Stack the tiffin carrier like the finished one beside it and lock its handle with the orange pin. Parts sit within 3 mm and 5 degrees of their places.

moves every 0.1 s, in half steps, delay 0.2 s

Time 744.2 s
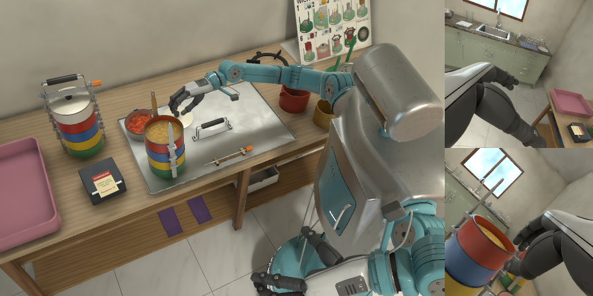C551 R472737482443575467436434460031t515526624i521572625m504570625e581735526 L530651314446553566573489568096t515512623i521394624m504394625e631664278

R448566559500514496500i500499500
R447574551502514496500
R451574545502512498500
R457570543502510498500
R464560538502508498500
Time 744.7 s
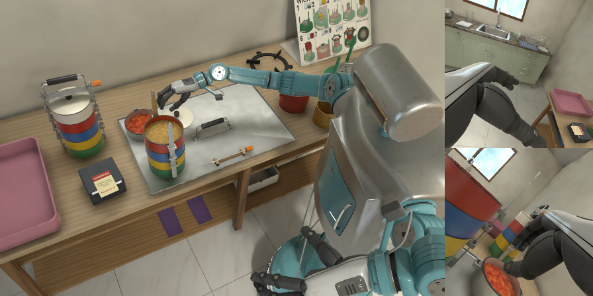C551 R459753500442578475429437468030t515524624i521569625m504570625e574739521 L530651314446553565573489568096t515512623i521394624m504394625e631664278

R472546532502508498500
R481532525
R489520517
R493508508500502500500
hold
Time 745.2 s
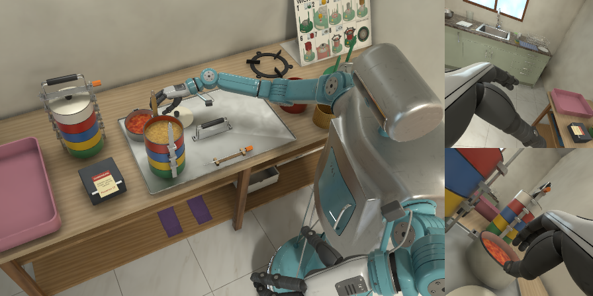C551 R451766509442579478427438472030t515524624i521569625m504570625e565743513 L530651314446553565573489568096t515512623i521394624m504394625e631664278

R500500500
hold
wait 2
R500514500
R498530500
R498538498
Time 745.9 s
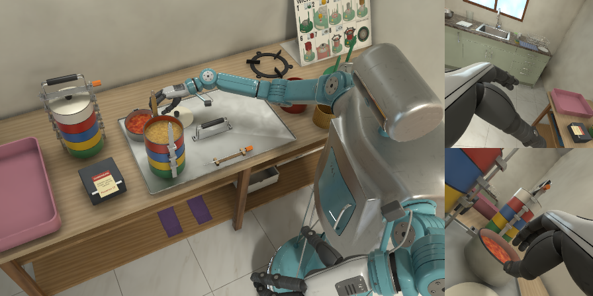C551 R451766509442579479426438473030t515524624i521569625m504570625e564743512 L530651314446553566573489568096t515512623i521394624m504394625e631664278

R498538498
R500532500
R500522500
hold
hold
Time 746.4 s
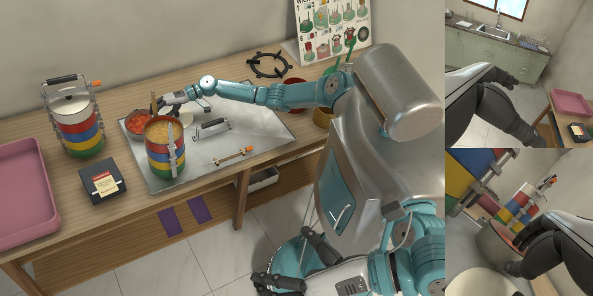C551 R450775509442578479427438473030t515524624i521569625m504570625e562745508 L530651314446553566573489568096t515512623i521394624m504394625e631664278

hold
Rt501512501i501493501m499492502
Rt503523495i500485496
Rt504527491i500485495m500491500
Rt505528488i499485494m500493498
